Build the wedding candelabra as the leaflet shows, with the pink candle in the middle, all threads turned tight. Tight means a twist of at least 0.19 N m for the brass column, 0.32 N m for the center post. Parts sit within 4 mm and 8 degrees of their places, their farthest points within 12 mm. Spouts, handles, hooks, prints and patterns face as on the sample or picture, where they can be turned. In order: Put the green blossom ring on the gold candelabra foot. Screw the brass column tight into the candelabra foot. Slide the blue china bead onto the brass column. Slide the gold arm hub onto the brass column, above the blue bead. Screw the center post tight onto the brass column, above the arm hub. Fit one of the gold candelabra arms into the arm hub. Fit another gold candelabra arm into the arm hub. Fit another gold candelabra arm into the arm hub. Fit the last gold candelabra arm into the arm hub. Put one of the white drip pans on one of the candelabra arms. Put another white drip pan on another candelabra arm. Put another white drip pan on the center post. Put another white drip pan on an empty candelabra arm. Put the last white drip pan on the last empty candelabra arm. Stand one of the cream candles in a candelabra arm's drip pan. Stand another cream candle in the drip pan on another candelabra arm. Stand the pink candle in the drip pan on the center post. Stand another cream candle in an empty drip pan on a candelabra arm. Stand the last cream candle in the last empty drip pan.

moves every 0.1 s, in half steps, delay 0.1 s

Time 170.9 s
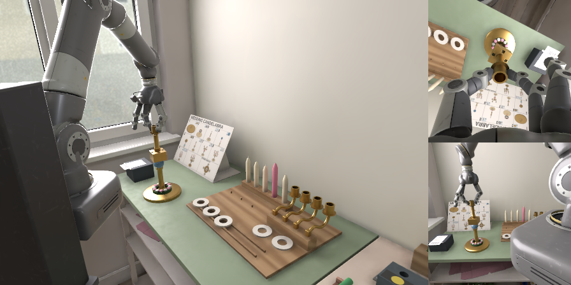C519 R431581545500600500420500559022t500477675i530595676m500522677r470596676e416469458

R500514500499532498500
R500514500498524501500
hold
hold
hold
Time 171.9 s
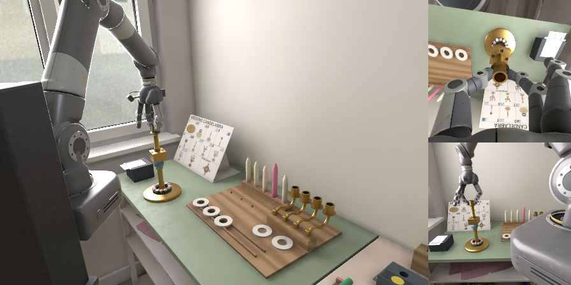C519 R430581545501600500439500579022t500477675i530595676m500522677r470596676e415469458

R500514500498520501500
R500514500498534501500
R500514500500526500500
hold
hold
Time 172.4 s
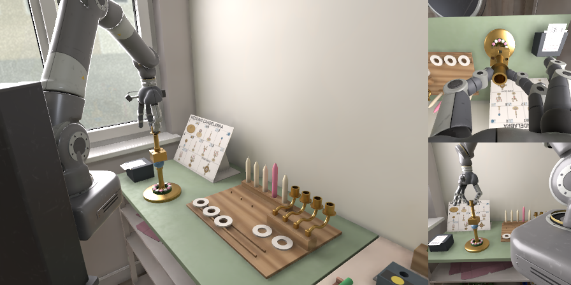C519 R430581545500600500450500587021t500477675i530595676m500521676r470596676e414469458

R503506500t500523490m500466484r500499500
R502500499t500508497m500487496
Rt500499500m500500501r500501500
Rt500498500m500502500r500501500
Rt500497500m500502500
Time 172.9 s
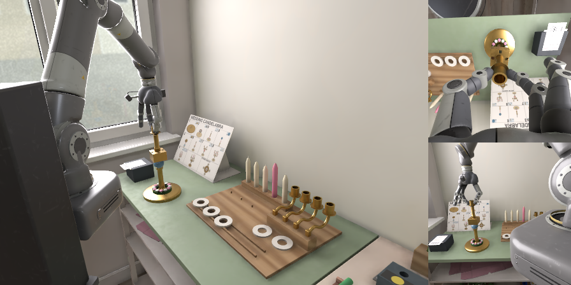C519 R430581545500600500451500587025t500475675i530595676m500523677r470596676e414469457

Rt500496500m500503500
R500500500t500492500i500514492m500507500r500514492
Ri500519489m500508500r500518489
Ri500522486m500505500r500519488
Rt500497501i500516489r500516489
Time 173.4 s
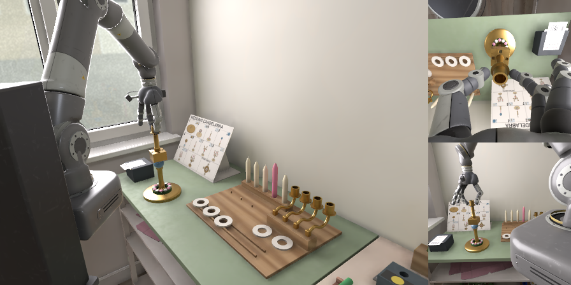C519 R430581545500600500452500588041t500467675i530610668m500532677r470610668e414469458

Ri500510492
R498502501i500505495m500500501r500506495
Ri500503497
Rr500502498
hold
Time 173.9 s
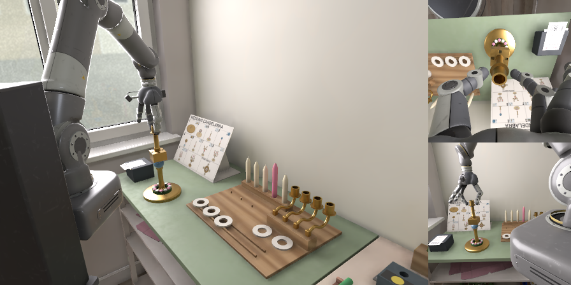C519 R430581545500600500452500588044t500465676i530624657m500533678r470622659e414469458

hold
R502478499
R503454497500502500500t500499500m500501500
R521440487500506500500
R544442475500512500500
R570460461500518500500
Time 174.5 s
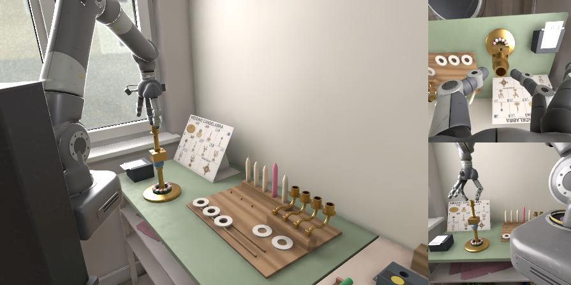C519 R431573544500600500454500589045t500465676i530624657m500533678r470622659e413467454

R586482450498524501500
R593494446498526501500r500503497
R596498446500526500500
R596500446499528498500
R595506445499528498500r500504496
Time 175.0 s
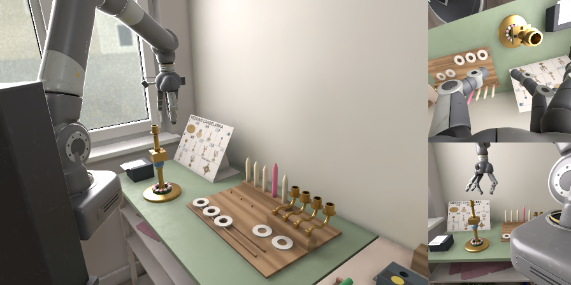C519 R455567531500600501474499597046t500464676i530624657m500533678r470622659e417463446

R593510446500526500500
R595514445500526500500
R593520446499526498500
R592524447499524498500
R590528449500524500500
